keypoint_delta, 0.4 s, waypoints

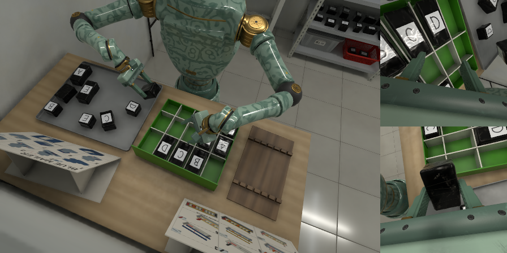R -152 732 592, 60 77 -24, -39 2 -92, 56. L 22 743 394, -57 79 20, -34 -45 82, 68. Base. Camera 880, 4 87 49, 100 -4 0

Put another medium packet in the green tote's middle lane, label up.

R496517485558414472563414479 L506508537481436530409429515
